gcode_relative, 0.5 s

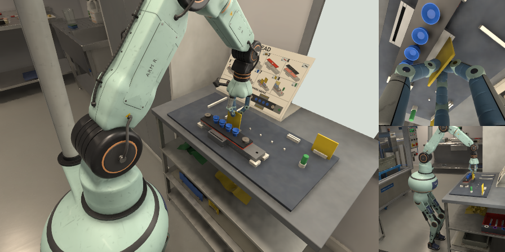R 485 48 110, -3 1 -100, 100 3 -3, 0, tips 0 -10 146, 5 5 145, -6 4 146. Base. Camera -92 -391 597, 48 62 -62, 78 -62 -2

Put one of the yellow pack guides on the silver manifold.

G91 G1 X0.1 Y-0.5 Z-12.1 A0.0 B0.0 C0.0 S4.7
